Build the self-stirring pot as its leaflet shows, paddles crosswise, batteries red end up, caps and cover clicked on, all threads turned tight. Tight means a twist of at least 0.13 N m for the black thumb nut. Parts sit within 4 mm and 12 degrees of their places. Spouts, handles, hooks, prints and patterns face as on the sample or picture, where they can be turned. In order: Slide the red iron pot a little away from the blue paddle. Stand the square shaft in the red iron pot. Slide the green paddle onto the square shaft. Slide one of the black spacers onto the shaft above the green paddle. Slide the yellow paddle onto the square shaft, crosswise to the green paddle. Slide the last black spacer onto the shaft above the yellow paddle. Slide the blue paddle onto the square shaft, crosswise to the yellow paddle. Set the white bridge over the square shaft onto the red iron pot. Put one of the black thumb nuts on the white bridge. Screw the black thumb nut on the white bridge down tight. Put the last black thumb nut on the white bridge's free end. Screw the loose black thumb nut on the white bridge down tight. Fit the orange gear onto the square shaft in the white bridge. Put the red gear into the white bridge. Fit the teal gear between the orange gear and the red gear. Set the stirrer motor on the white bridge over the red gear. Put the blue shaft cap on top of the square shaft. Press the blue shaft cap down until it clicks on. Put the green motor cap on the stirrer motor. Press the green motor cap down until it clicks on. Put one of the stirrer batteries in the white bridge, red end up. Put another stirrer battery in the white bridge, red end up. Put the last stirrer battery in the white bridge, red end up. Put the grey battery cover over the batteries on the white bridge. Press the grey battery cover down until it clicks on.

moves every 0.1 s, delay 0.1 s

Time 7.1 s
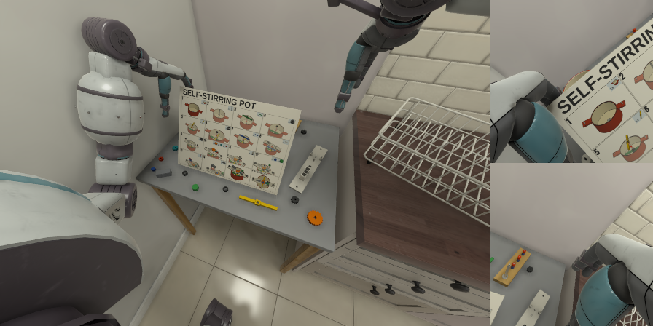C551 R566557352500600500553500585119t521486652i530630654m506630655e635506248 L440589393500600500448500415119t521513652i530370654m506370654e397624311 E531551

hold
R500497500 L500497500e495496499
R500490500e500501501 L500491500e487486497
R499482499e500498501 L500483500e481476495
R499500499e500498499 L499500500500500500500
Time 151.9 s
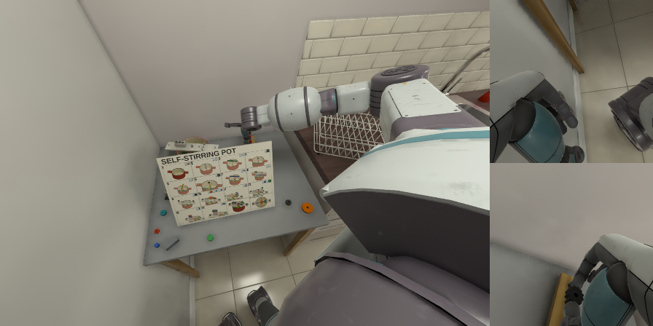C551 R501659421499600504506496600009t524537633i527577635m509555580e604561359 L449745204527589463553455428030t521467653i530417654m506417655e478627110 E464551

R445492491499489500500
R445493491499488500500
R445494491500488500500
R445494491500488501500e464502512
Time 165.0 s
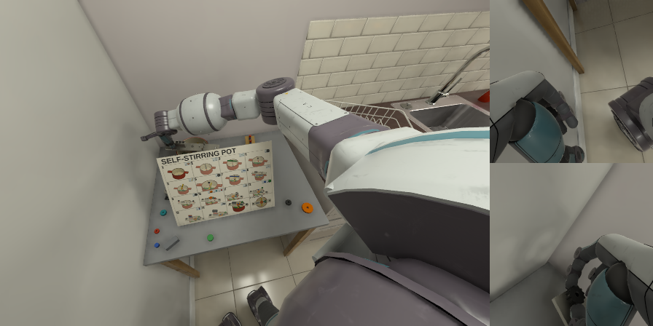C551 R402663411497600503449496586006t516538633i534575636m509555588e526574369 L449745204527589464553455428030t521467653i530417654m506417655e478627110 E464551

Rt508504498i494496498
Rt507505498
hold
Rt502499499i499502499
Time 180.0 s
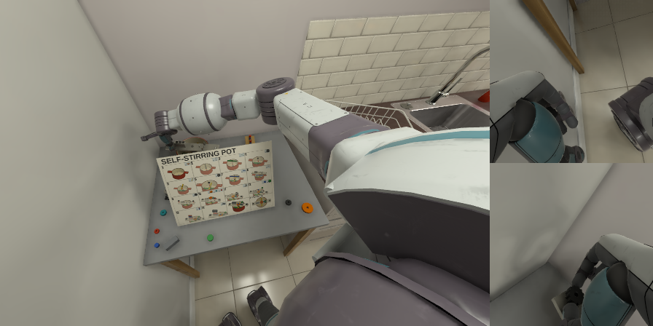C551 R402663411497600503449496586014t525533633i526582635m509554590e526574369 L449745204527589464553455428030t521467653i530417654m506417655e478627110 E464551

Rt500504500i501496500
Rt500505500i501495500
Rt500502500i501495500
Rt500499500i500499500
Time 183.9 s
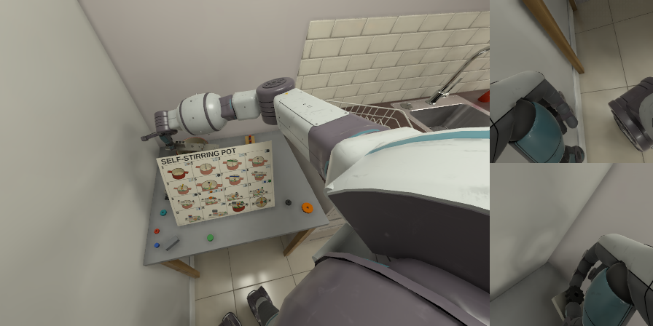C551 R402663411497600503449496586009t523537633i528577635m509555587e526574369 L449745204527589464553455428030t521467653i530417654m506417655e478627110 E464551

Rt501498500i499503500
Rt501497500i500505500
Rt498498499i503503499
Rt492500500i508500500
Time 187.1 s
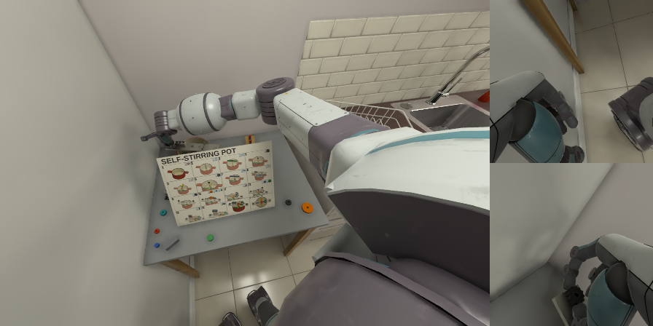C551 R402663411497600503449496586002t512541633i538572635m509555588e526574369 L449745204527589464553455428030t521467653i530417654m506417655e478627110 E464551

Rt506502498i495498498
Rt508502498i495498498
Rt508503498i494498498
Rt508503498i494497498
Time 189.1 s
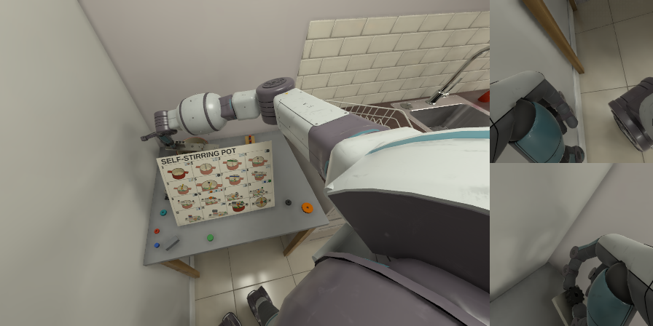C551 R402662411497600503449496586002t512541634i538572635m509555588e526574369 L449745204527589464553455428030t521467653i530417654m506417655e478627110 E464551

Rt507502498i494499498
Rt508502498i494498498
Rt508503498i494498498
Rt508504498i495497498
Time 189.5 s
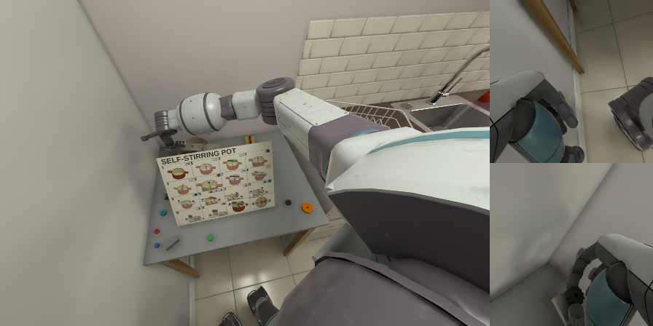C551 R402663411497600503449496586007t518538633i532575636m509555588e526574369 L449745204527589464553455428030t521467653i530417654m506417655e478627110 E464551

Rt507504498i496496498
Rt503499500i497500500
Rt502498500i499503500
Rt501497500i500505500
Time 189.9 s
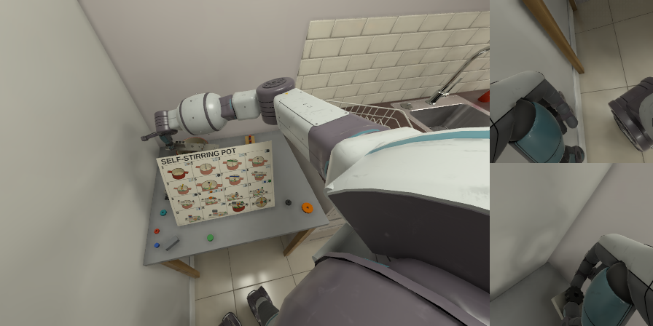C551 R402663411497600503449496586010t524536634i527578636m509555588e526574369 L449745204527589464553455428030t521467653i530417654m506417655e478627110 E464551

Rt499498499i502503499
Rt493500500i506501500
Rt487502500i511497500
Rt486504500i512494500
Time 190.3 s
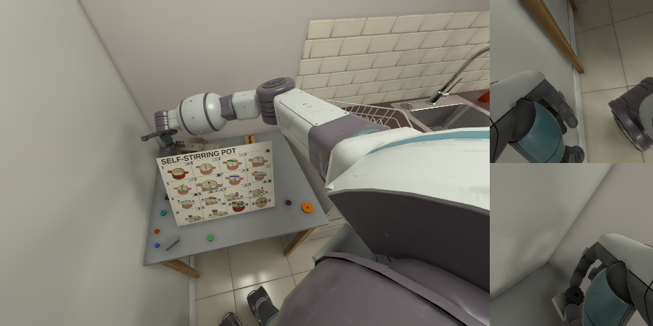C551 R402663411497600503449496586014t520534633i531581635m509555588e526574369 L449745204527589464553455428030t521467653i530417654m506417655e478627110 E464551

Rt491505500i508494500
Rt498506499i502494499
Rt502507499i497493498
Rt504508498i495493498
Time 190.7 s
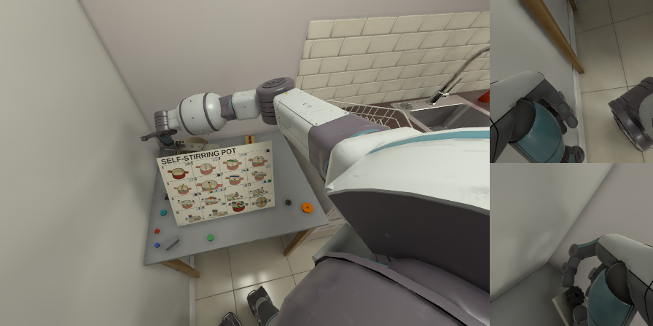C551 R402663411497600503449496586004t510540633i541573635m509555588e526574369 L449745204527589464553455428030t521467653i530417654m506417655e478627110 E464551

Rt504505499
Rt505504499i497497499
Rt506503499i496498499
Rt507502498i495498498
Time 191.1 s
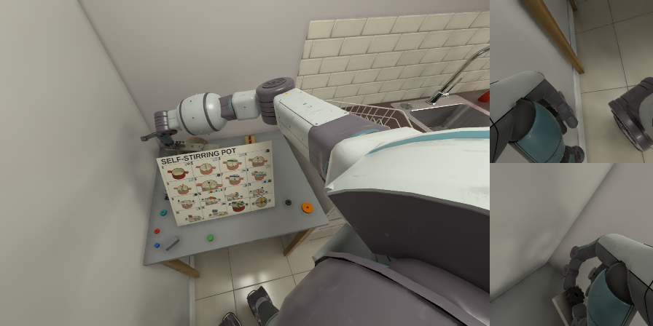C551 R402663411497600503449496586003t512541633i538572635m509555588e526574369 L449745204527589464553455428030t521467653i530417654m506417655e478627110 E464551

Rt507502498i494498498
Rt508503498i494498498
Rt508504498i495497498
Rt507504498i495497498
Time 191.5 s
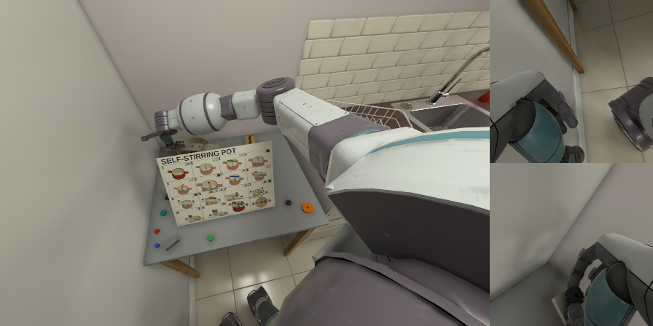C551 R402663411497600503449496586008t519538633i531576636m509555588e526574369 L449745204527589464553455428030t521467653i530417654m506417655e478627110 E464551

Rt506504498
Rt502499500i498502500
Rt501497500i500505500
Rt499497500
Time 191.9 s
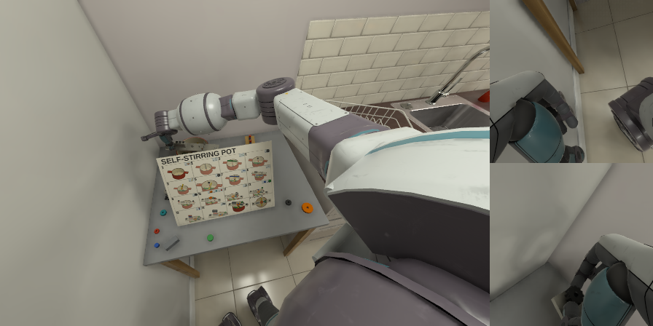C551 R402663411497600503449496586011t525536633i526578636m509555588e526574369 L449745204527589464553455428030t521467653i530417654m506417655e478627110 E464551

Rt495499500i505502500
Rt489501500i510498500
Rt486503500i513495500
Rt488504500i510494500
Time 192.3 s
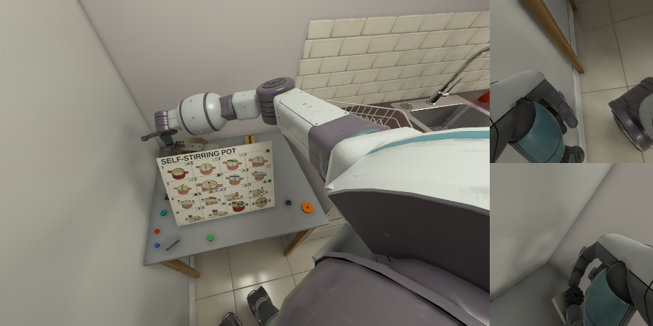C551 R402663411497600503449496586013t516535633i535580636m509555588e526574369 L449745204527589464553455428030t521467653i530417654m506417655e478627110 E464551

Rt495505499i504494499
Rt501507499i498494498
Rt504508499i495493498
Rt505506500
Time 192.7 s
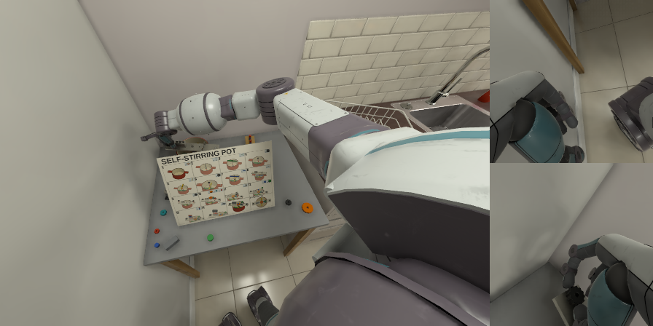C551 R402663411497600503449496586003t511541633i540572634m509555588e526574369 L449745204527589464553455428030t521467653i530417654m506417655e478627110 E464551

hold
Rt505503499i496497499
R500501501t506502498i495498498
Rt507502498i494498498
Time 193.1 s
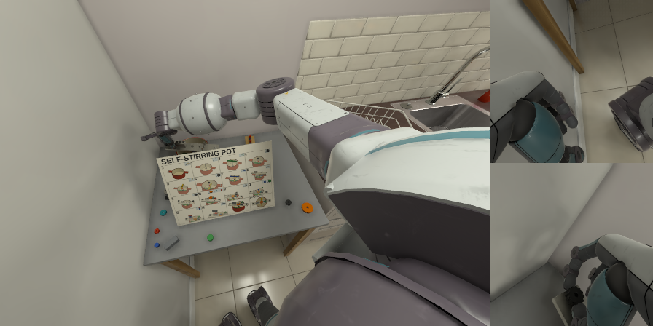C551 R402662411497600503449496586003t513540634i537573636m509555588e526574369 L449745204527589464553455428030t521467653i530417654m506417655e478627110 E464551

Rt508503498i494498498
Rt509504498i495497498
Rt508504498i495497498
Rt506505498
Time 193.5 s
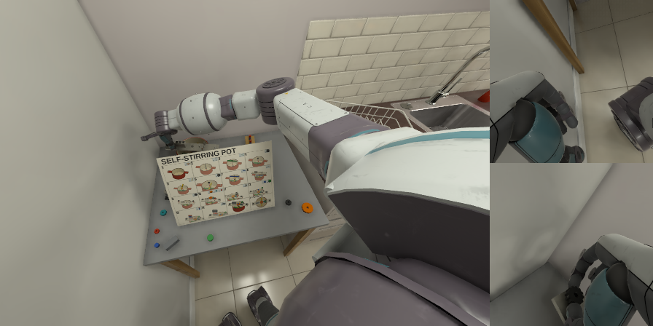C551 R402663411497600503449496586008t521537634i530576636m509555588e526574369 L449745204527589464553455428030t521467653i530417654m506417655e478627110 E464551

Rt502499500i497501500
Rt501498500i499503500
Rt501497499i500505499
Rt498498499i503503499
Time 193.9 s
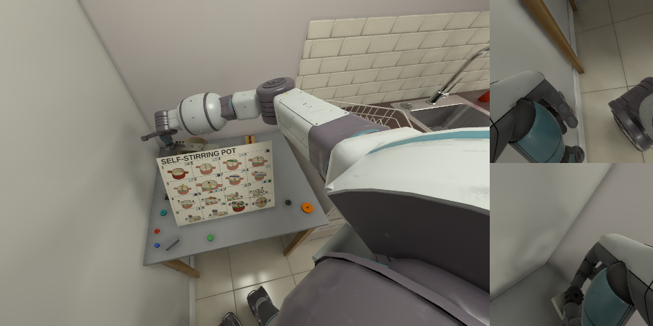C551 R402663411497600503449496586012t524535634i526579636m509555588e526574369 L449745204527589464553455428030t521467653i530417654m506417655e478627110 E464551

Rt492500500i508501500
Rt487502500i512497500
Rt487505500i512494500
Rt492505500i506494500
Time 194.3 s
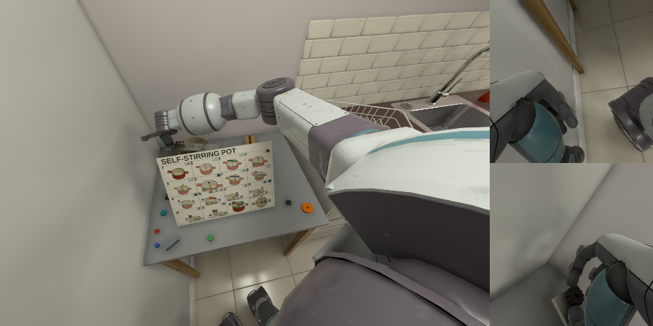C551 R402663411497600503449496586012t514535633i537579635m509555588e526574369 L449745204527589464553455428030t521467653i530417654m506417655e478627110 E464551

Rt499506500i500493500
Rt503508499i496493499
Rt504508498i495493498
Rt505505499i497496498
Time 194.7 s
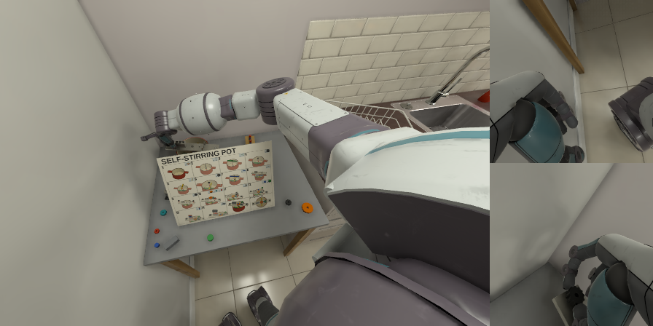C551 R402663411497600503449496586002t511541633i539571635m509555588e526574369 L449745204527589464553455428030t521467653i530417654m506417655e478627110 E464551

Rt505503499i497497498
Rt506503499i496498498
Rt507502498i495498498
Rt508502498i494498498
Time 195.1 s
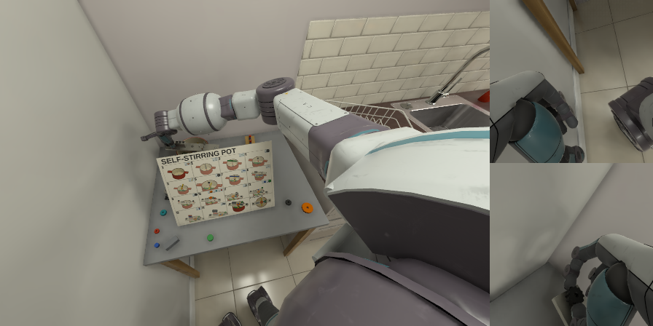C551 R402663411497600503449496586004t514540633i536573635m509555588e526574369 L449745204527589464553455428030t521467653i530417654m506417655e478627110 E464551

Rt508503498i494498498
Rt508504498i494497498
Rt507504498
Rt506505498i498496498
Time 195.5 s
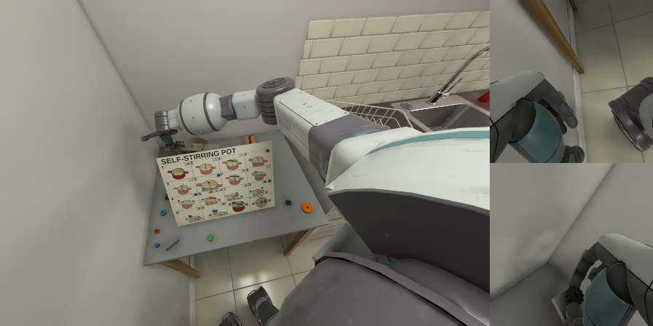C551 R402663411497600503449496586009t522537633i528577636m509555588e526574369 L449745204527589464553455428030t521467653i530417654m506417655e478627110 E464551

Rt502499500i498502500
Rt501497500i499505500
Rt499498499i501504499
Rt494499499i506502499
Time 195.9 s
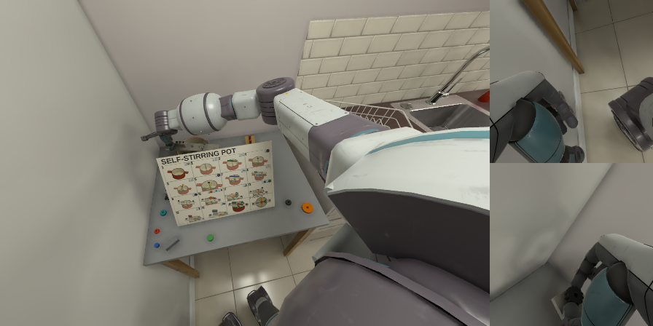C551 R402663411497600503449496586013t524534634i526580636m509555588e526574369 L449745204527589464553455428030t521467653i530417654m506417655e478627110 E464551

Rt489501500i511498500
Rt486504500i513495500
Rt490505500i509494500
Rt496506500i503494500
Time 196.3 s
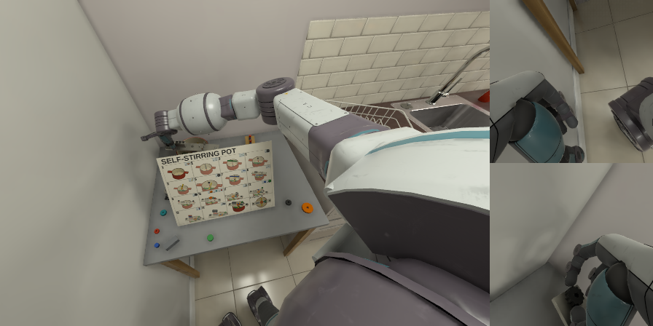C551 R402663411497600503449496586010t511536633i540578635m509555588e526574369 L449745204527589464553455428030t521467653i530417654m506417655e478627110 E464551

Rt502507499i498493499
Rt504508499i495493499
Rt505505499i496495499
Ri496497499
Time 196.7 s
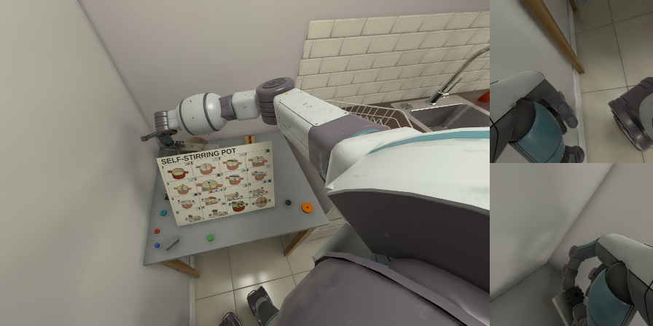C551 R402663411497600503449496586002t511541633i539571635m509555588e526574369 L449745204527589464553455428030t521467653i530417654m506417655e478627110 E464551

Rt505503499i496498498
Rt506503499i495498498
Rt508502498i495498498
Rt508503498i494498498
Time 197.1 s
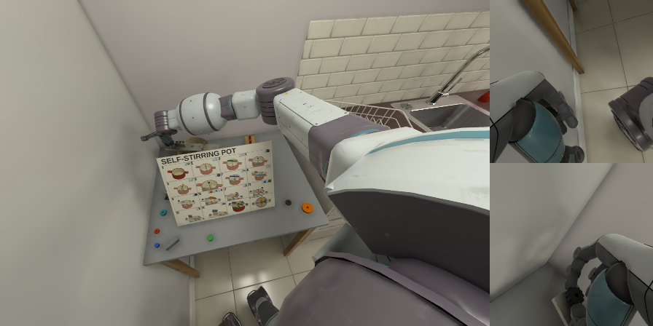C551 R402662411497600503449496586005t515539634i535574636m509555588e526574369 L449745204527589464553455428030t521467653i530417654m506417655e478627110 E464551

Rt508503498i494497498
Rt507504498i495497498
Rt506505498
Rt502499500i498501500
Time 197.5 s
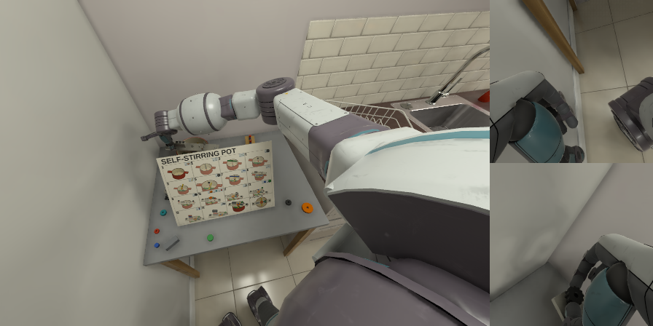C551 R402663411497600503449496586009t523537634i527577636m509555588e526574369 L449745204527589464553455428030t521467653i530417654m506417655e478627110 E464551

Rt501498500i499504500
Rt500497499i500505499
Rt497498499i504503499
Rt491500500i509500500
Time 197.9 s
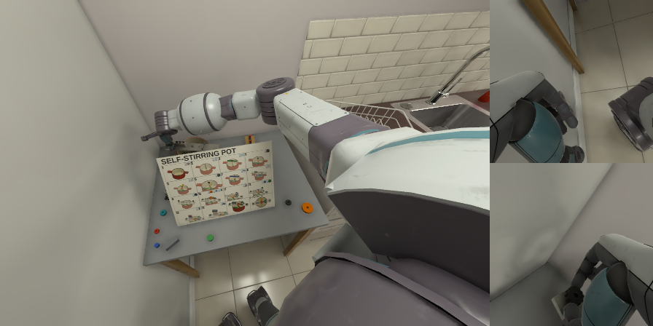C551 R402663411497600503449496586014t524534633i526581635m509555588e526574369 L449745204527589464553455428030t521467653i530417654m506417655e478627110 E464551

Rt487503500i513496500
Rt487505500i511494500
Rt493505500i505494500
Rt500506500i499493500
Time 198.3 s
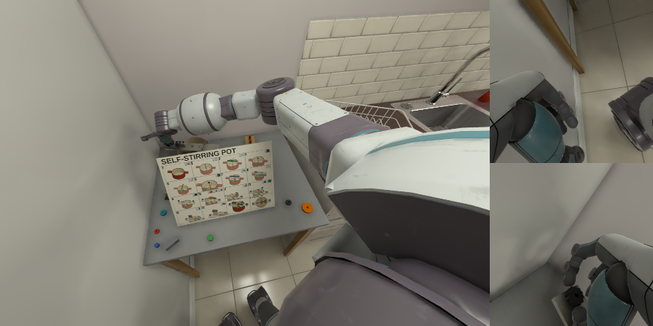C551 R402663411497600503449496586009t510537633i541577635m509555588e526574369 L449745204527589464553455428030t521467653i530417654m506417655e478627110 E464551

Rt504508499i496493499
Rt505507499i496494498
Rt505505499
Rt505503499i497497498
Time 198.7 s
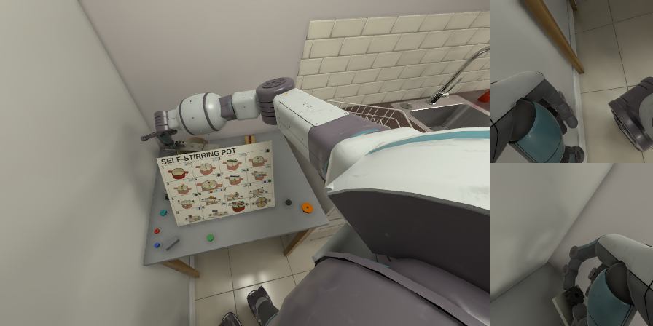C551 R402663411497600503449496586002t511541633i539572635m509555588e526574369 L449745204527589464553455428030t521467653i530417654m506417655e478627110 E464551

Rt506503498i495498498
Rt507502498i494498498
Rt508503498i494498498
Rt508503498i494497498
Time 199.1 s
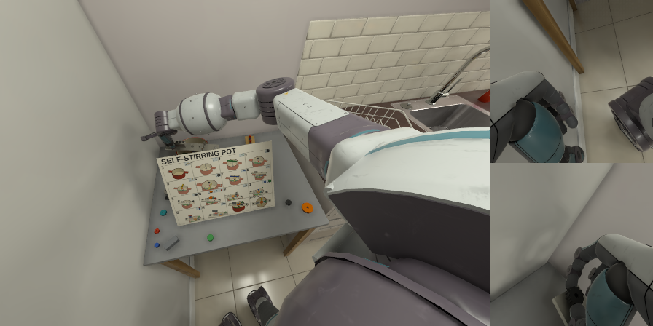C551 R402663411497600503449496586006t516538633i534575636m509555588e526574369 L449745204527589464553455428030t521467653i530417654m506417655e478627110 E464551

Rt508504498i495497498
Rt507504498i496496498
Rt503499500i497501500
Rt501499500i499503500
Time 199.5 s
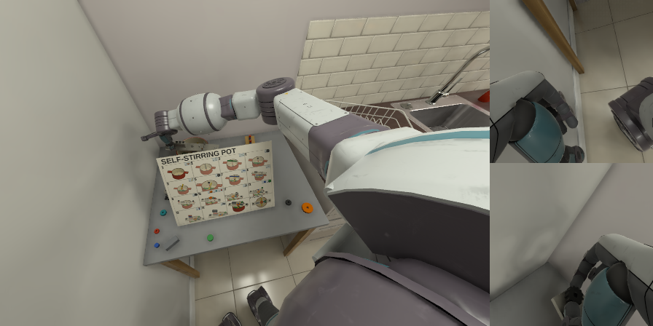C551 R402663411497600503449496586009t524536633i527577636m509555588e526574369 L449745204527589464553455428030t521467653i530417654m506417655e478627110 E464551

Rt500497499i500505499
Rt498498499i502504499
Rt493499500i507501500
Rt488502500i512497500
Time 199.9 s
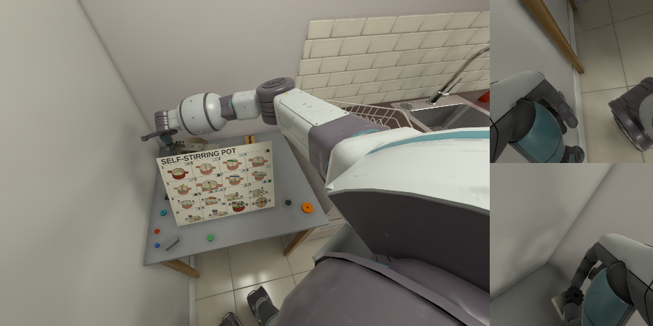C551 R402663411497600503449496586014t523534633i528582635m509555588e526574369 L449745204527589464553455428030t521467653i530417654m506417655e478627110 E464551

Rt486504500i512494500
Rt491505500i507494500
Rt498506500i502494500
Rt503507499i497493499
